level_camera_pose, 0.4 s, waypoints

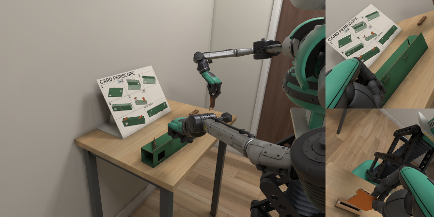R 277 388 1133, -1 100 0, 75 1 -66, 0, tips 15 39 124, 24 52 126, 7 53 125, -10 40 59, -20 37 55. L 75 413 698, -6 95 31, 37 31 -87, 0, tips 22 -46 81, 17 -49 125, 6 -43 74, -10 -40 66, -20 -32 66. Base. Camera 530, 0 38 93, 100 -1 0
R569597533499600500575501434000t500500500i500500500m500500500r500500500l500500500 L519603425494595531537531413000t500500500i500500500m500500500r500500500l500500500 B500500500

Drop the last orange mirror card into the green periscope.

R562587524496600500531501405000t502517494i497490496m499493497l501500500 Li501500500m500500501
